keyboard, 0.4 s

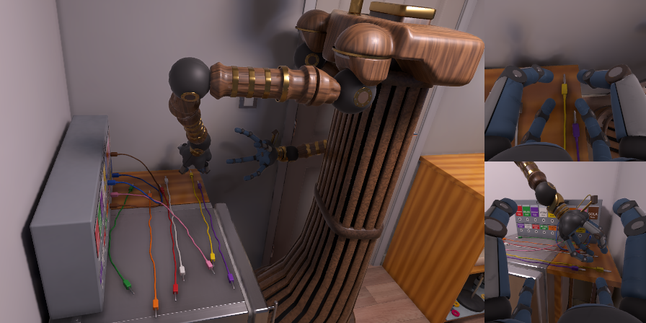R 66 655 1360, -84 -17 -51, -48 68 56, 195, tips 0 -110 179, 109 0 179, 0 109 179, -109 0 179. L -148 723 1369, -16 70 70, 58 -51 63, 62, tips 0 41 179, 41 0 179, 0 -40 179, -41 0 179. Base. Camera 810, 4 45 89, 100 -10 0

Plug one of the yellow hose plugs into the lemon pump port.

L> a6 f27 w25 q1 x15 thumb 0 -8 0 index -7 0 0 middle 0 7 0 ring 9 0 0
